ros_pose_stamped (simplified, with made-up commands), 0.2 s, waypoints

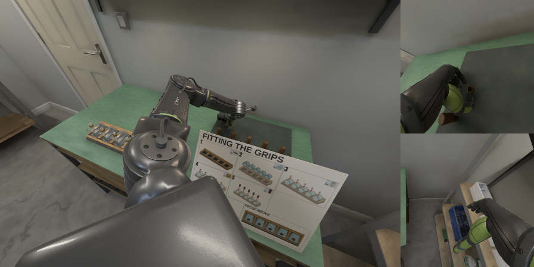R 507 -189 505, 0 0 -100, 100 0 0, 96, tips 15 -12 123, 21 106 124, 4 106 125, -13 107 122, -28 104 102. L 453 595 18, 1 0 -100, -9 -100 0, 16, tips 17 -25 107, 17 -69 108, 6 -43 74, -10 -40 66, -22 -39 59. Base. Head 66 46. Camera 56 75 616, 28 63 -72, 91 -41 0
right_pose: {position: {x: 0.5065, y: -0.1893, z: 0.5047}, orientation: {x: -0.707, y: -0.707, z: 0.001, w: 0.001}}
right_gripper: {position: 0.0960}
right_thumb: {thumb_x: 0.0149, thumb_y: -0.0120, thumb_z: 0.1231}
right_index: {index_x: 0.0211, index_y: 0.1057, index_z: 0.1242}
right_middle: {middle_x: 0.0039, middle_y: 0.1063, middle_z: 0.1253}
right_ring: {ring_x: -0.0125, ring_y: 0.1067, ring_z: 0.1216}
right_little: {little_x: -0.0281, little_y: 0.1044, little_z: 0.1022}
left_pose: {position: {x: 0.4530, y: 0.5951, z: 0.0178}, orientation: {x: 0.999, y: -0.047, z: 0.004, w: 0.002}}
left_gripper: {position: 0.0163}
left_thumb: {thumb_x: 0.0169, thumb_y: -0.0249, thumb_z: 0.1066}
left_index: {index_x: 0.0170, index_y: -0.0688, index_z: 0.1081}
left_middle: {middle_x: 0.0057, middle_y: -0.0434, middle_z: 0.0745}
left_ring: {ring_x: -0.0100, ring_y: -0.0401, ring_z: 0.0661}
left_little: {little_x: -0.0217, little_y: -0.0389, little_z: 0.0594}
base: {forward: 0.0000, left: 0.0000, turn_left: 0.000}
head: {pan: 1.152, tilt: 0.804}

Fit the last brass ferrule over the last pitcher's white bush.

right_pose: {position: {x: 0.5062, y: -0.1892, z: 0.5048}, orientation: {x: -0.707, y: -0.707, z: 0.001, w: 0.000}}
left_pose: {position: {x: 0.4524, y: 0.5956, z: 0.0079}, orientation: {x: 0.999, y: -0.047, z: 0.003, w: 0.002}}
left_gripper: {position: 0.0169}
left_thumb: {thumb_x: 0.0169, thumb_y: -0.0243, thumb_z: 0.1062}
left_index: {index_x: 0.0169, index_y: -0.0687, index_z: 0.1081}
left_middle: {middle_x: 0.0061, middle_y: -0.0435, middle_z: 0.0744}
left_ring: {ring_x: -0.0101, ring_y: -0.0402, ring_z: 0.0659}
left_little: {little_x: -0.0213, little_y: -0.0394, little_z: 0.0591}
base: {forward: 0.0001, left: 0.0000, turn_left: 0.000}
head: {pan: 1.150, tilt: 0.803}
